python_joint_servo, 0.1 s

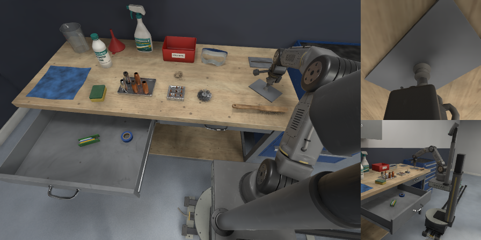R joints 17 35 9 87 -6 58 71, 584 -101 161, 0 0 -100, -98 -21 0, 0. Torso joints 422. Base. Camera -101 308 810, 56 5 -83, 9 -100 0
arm.servo_j([0.299, 0.614, 0.154, 1.525, -0.108, 1.010, 1.246])
arm.gripper.move(0.000)
torso.move(0.422)
base.move(0.000, 0.000, 0.000)

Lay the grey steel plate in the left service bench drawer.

arm.servo_j([0.297, 0.625, 0.152, 1.528, -0.108, 0.996, 1.247])
